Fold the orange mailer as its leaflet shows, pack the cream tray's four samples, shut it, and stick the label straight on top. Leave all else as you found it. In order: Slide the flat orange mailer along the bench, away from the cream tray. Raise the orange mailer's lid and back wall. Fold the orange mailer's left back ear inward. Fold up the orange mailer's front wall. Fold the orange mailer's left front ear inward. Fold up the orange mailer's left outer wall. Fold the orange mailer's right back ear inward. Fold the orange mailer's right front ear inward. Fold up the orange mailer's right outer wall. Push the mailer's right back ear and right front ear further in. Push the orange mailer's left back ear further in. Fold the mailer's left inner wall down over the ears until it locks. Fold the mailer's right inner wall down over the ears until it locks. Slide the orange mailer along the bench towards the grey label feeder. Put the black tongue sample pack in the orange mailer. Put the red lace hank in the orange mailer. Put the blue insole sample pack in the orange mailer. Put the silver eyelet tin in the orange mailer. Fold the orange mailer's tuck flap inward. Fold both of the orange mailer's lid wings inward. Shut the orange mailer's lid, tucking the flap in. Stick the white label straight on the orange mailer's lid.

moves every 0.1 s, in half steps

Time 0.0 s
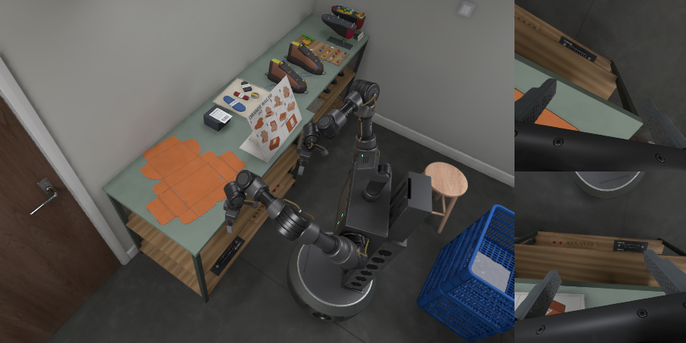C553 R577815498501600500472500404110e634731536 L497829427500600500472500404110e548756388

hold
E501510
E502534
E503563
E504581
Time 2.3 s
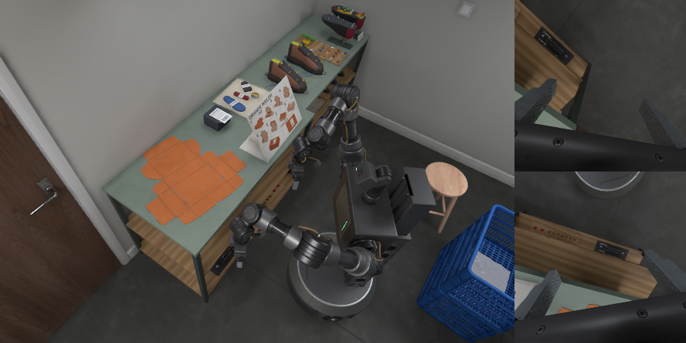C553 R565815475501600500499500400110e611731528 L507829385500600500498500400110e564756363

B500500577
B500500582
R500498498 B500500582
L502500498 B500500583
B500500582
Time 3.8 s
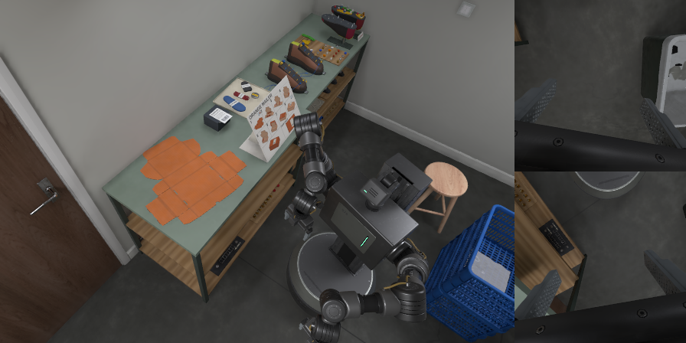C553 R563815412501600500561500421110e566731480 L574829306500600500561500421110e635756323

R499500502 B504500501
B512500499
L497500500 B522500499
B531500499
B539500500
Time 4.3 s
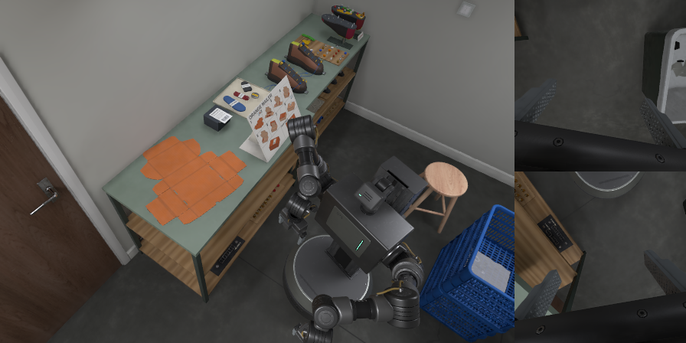C553 R555815406500600500561500421110e560731475 L565829300500600500561500420110e628757319

B546500500
B553500500
B559500499
B564500500
B567500500
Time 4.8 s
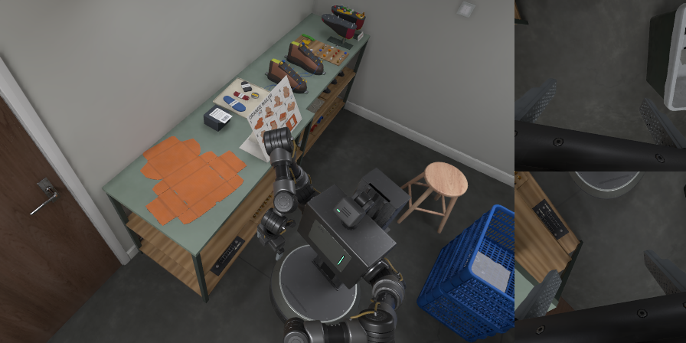C553 R531815388501600500561500421110e537731458 L541829281500600500561500420110e605757301

B569500500
B571500499
B573500500
B572500500
B570500500
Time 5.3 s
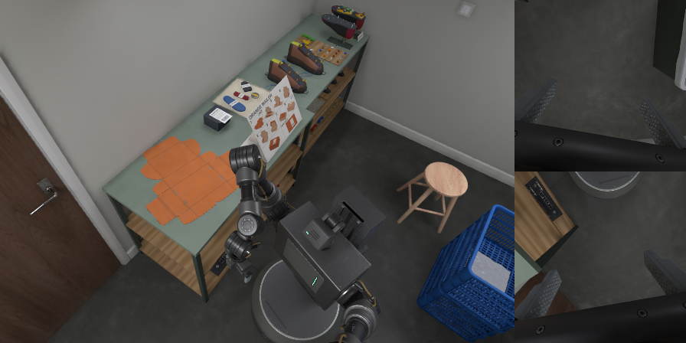C553 R504815367501600500561500421110e507731435 L513829261500600500561500420110e575757278

B565500499
B561500500
B558500500
B551500500
B544500500
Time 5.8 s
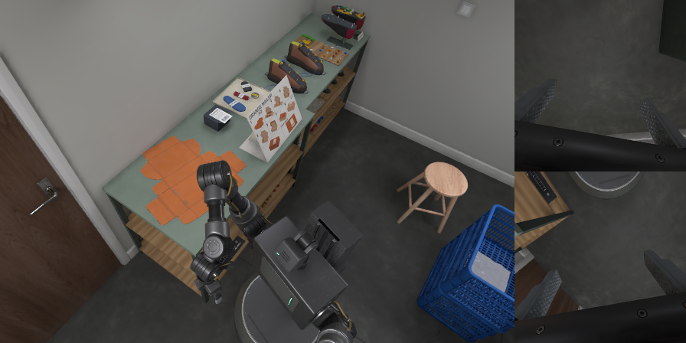C553 R476815346501600500561500421110e481731416 L486829240500600500560500420110e550757259

B536500500
B528500500
B519500500
B511500500
B504500498
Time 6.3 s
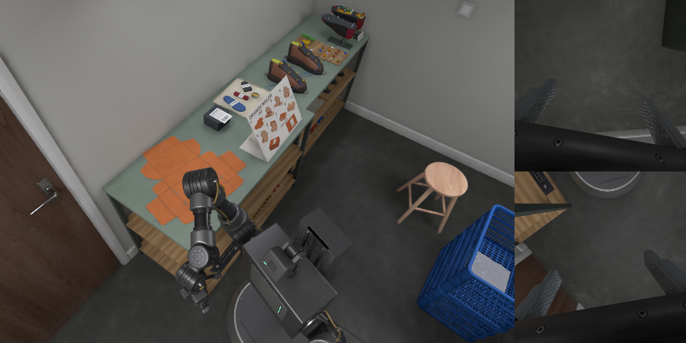C553 R467815339501600500561500421110e471731408 L477829233500600500560500420110e539757251

B500500492
B499500484
B499500475
B500500468
R499500502 L499500502 B500500459
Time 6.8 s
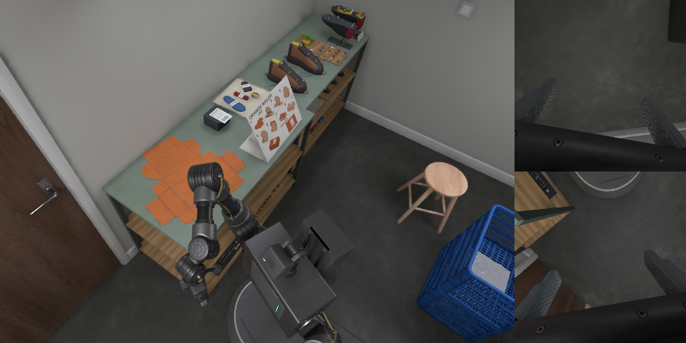C553 R466815347501600500554500416110e474731414 L467829241500600500554500416110e531757253

B500500452
B499500446
R501500503 L499498502 B499500440
B499500433
L499500502 B500500428
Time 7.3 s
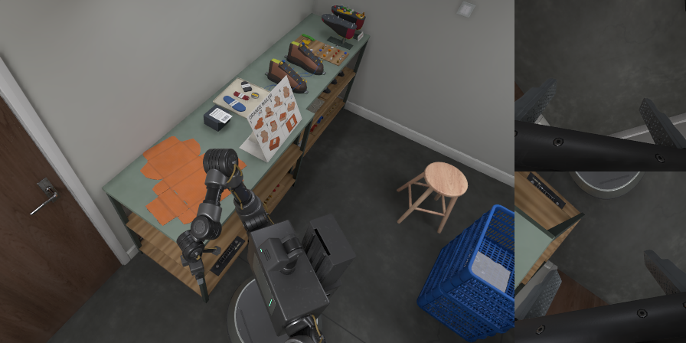C553 R464815366501600500537500407110e485731431 L444829261500600500537500407110e508757262

R499500502 B500500425
L499500502 B500500422
B499500417
B499500415
B499500414
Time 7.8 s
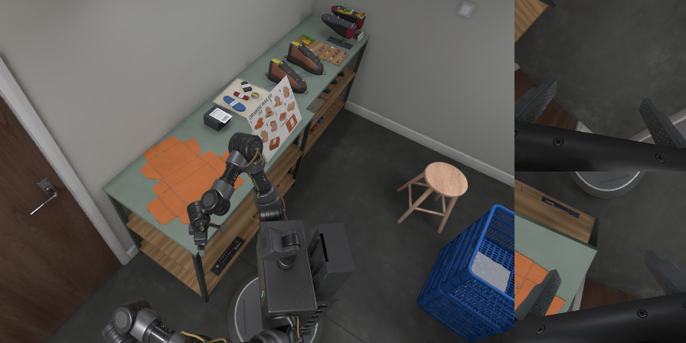C553 R468815398501600500505500400110e506731450 L416829305500600500505500400110e479757281

B500500415
L500500500 B500500416
B499500417
B499500419
B499500422
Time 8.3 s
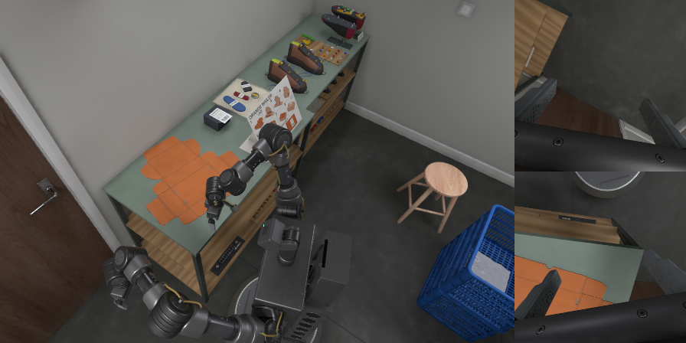C553 R481815424501600500475500403110e534731463 L403829351500600500474500403110e457757310

B500500427
L499500498 B500500431
B500500436
B499500442
B499500449
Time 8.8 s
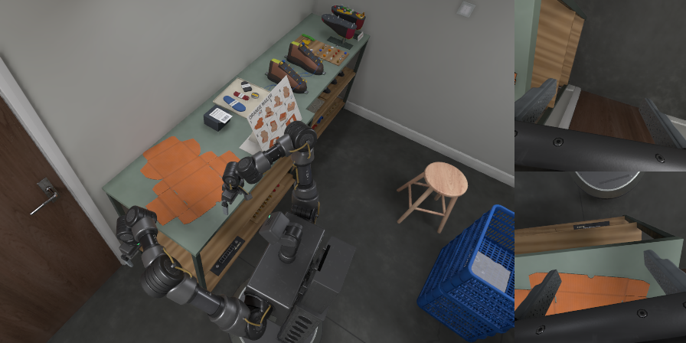C553 R497815441500600499453500412110e558731466 L404829389500600500452500412110e446757338

L501500497 B500500456
R499500498 B500500464
L498500497 B500500471
B500500479
B500500488
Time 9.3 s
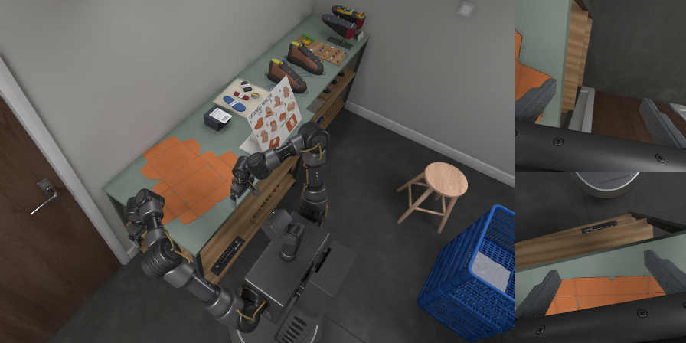C553 R505815448500600499443500418110e571731466 L407829406500600500443500418110e443757352

R499500498 L499500498
hold
hold
hold
hold
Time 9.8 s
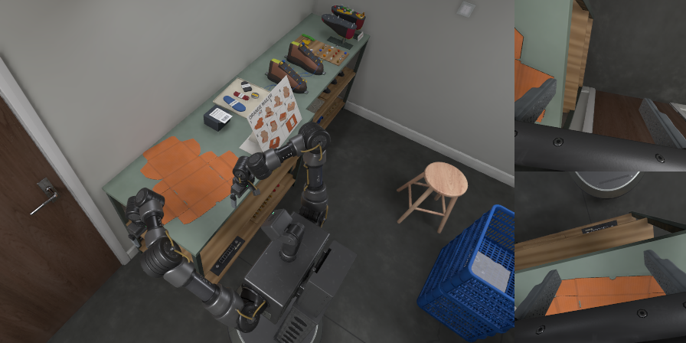C553 R505815448500600500443500418110e571731466 L407829406500600500442500418110e442757353

L500498500
R500494500e500494500 L500494500e500494500
R500484500e500484500 L500484500e500484500
R500474500e500474500 L500474500e500474500
R502466499e500464500 L502464499e500464500
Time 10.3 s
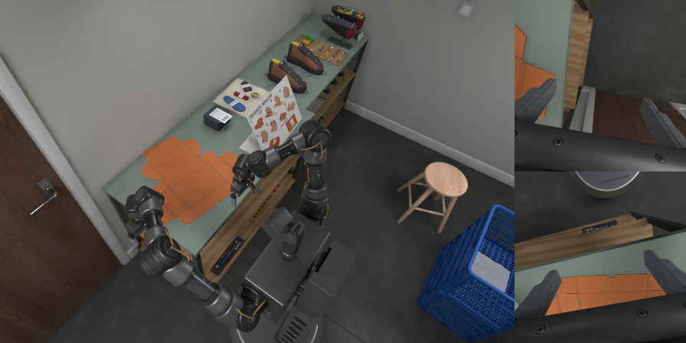C553 R505812448500600499443500418110e571728466 L407826406500600500442500418110e443754353

R502458499e500458500 L502458499e500458500
R500448500e502454499 L500448500e503452500
R500442500e505452497 L500444500e505452504
R500448500e503454498 L500448500e504452502
R500452500e500454497 L500452500e501454502
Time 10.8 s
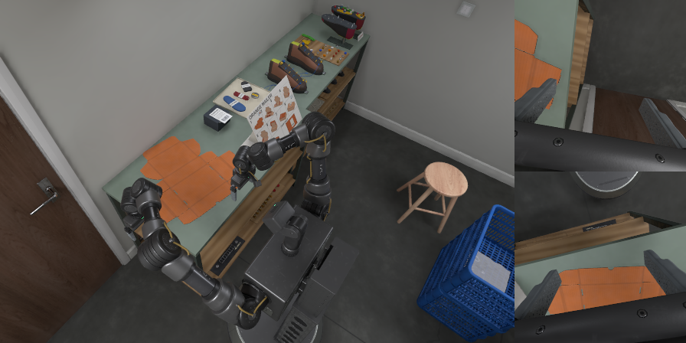C553 R505798448500600499443500418110e572717465 L407812406500600500442500418110e443742353

R500454500e500454500 L500454500e501454502
R500456500e498454501 L500456500e498456501
R500456500e498454501 L500456500e499456498
R500454500e500454500 L500454500e500454500
R500456500e500454500 L500456500e500454500
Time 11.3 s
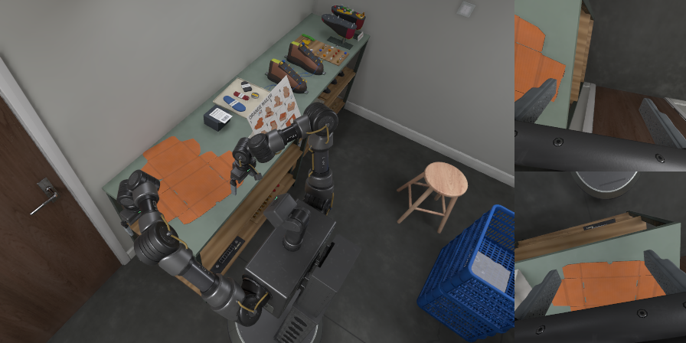C553 R505787448500600499443500418110e572705465 L407801406500600500442500418110e443731353

R502454499e500454500 L500454500e500454500
R500452500e500454500 L500452500e500454500
R500454500e500456500 L500454500e500456500
R500458500e500456500 L500458500e500456500
R500456500e500456500 L500456500e500456500
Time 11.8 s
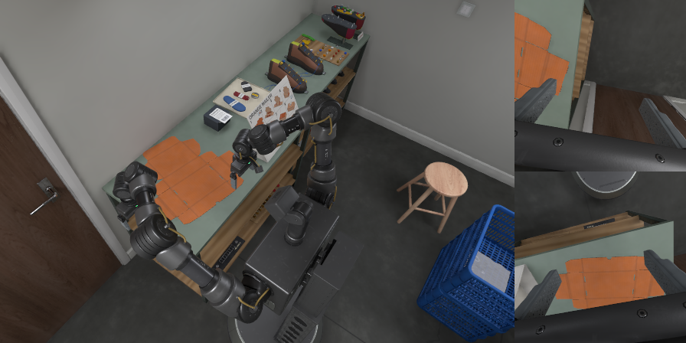C553 R505776448500600499443500418110e572694465 L407790406500600500442500418110e443720353

R500458500e500456500 L502456499e499456498
R500456500e500456500 L502456499e500456500
R502456499e500456500 L500456500e500456500
R500454500e500456500 L500456500e500456500
R500458500e498456501 L500456500e498456501
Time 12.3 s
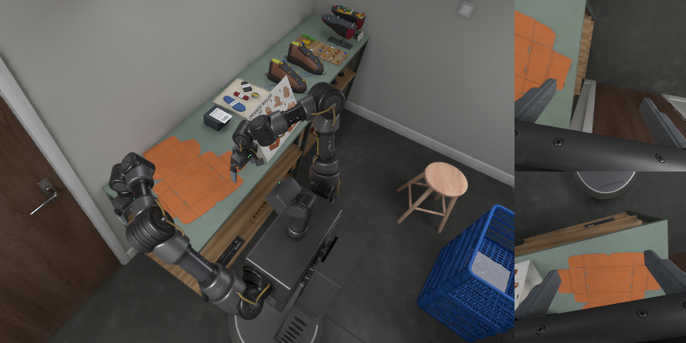C553 R505765448500600500443500418110e572683465 L407779406500600500442500418110e443709353

R500458500e498456501 L500458500e497458500
R500454500e500454500 L500454500e500454500
R500454500e500454500 L500454500e500454500
R502454499e500454500 L500454500e500454500
R502460499e500456503 L501460502e497456500
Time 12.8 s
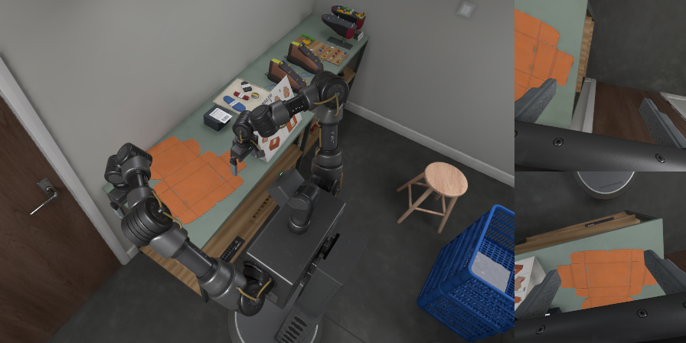C553 R505754448500600500443500418110e572672465 L407767406500600500442500418110e443697353

R500468500e496458505 L501468502e493460497
R498478501e496470505 L500478500e495472496
R500488500e498484501 L499488498e498486497
hold
hold
R500498500
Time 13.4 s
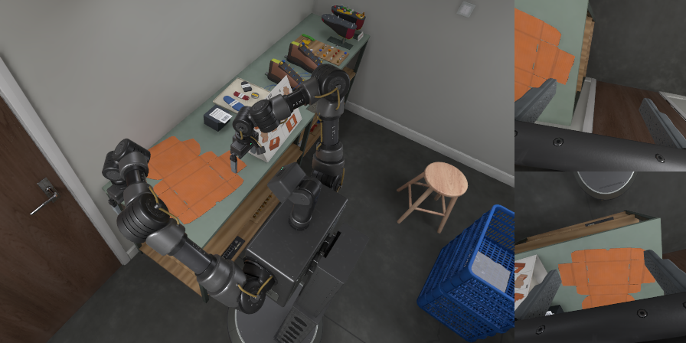C553 R505750448500600500443500418110e571666466 L407764406500600500442500418110e442692353

L501500502
L502506503502506499500
L502518510504514495500
L504530517507524493500
L504544524508534490500
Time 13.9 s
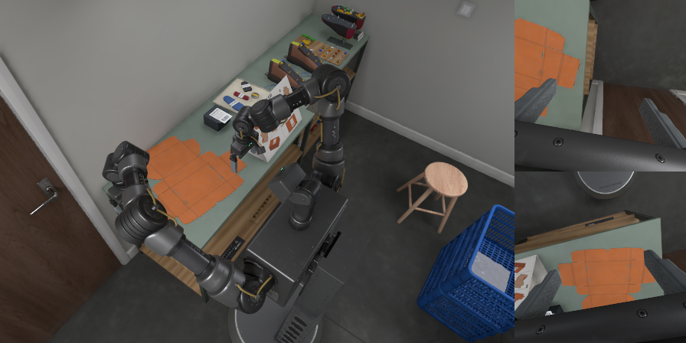C553 R505750448500600500443500418110e571666465 L407768409504600503433505426110e441693353

L508556529512544489500e466542500
L511566536517552486500e459554497
L516574540523560484500e453562492
L521582544528566485500e451568490
L525586546536570485500e451578486
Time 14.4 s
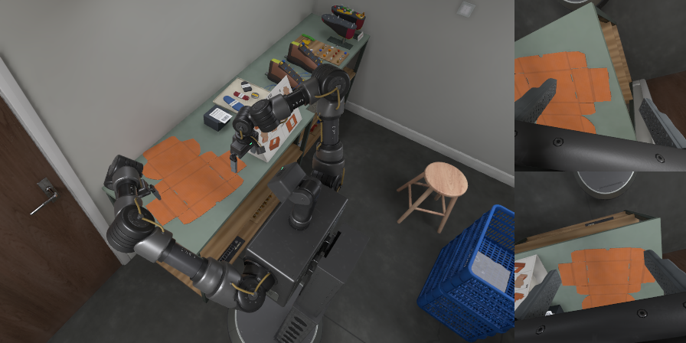C553 R505750448500600500443500418110e571665466 L411786418520597514408524469110e431707352

L529588548542572487500e450588481
L533586547551572489500e451596476
L535586546557572491500e453604472
L534582545564570497500e457610464
L530576540570566502500e464610459
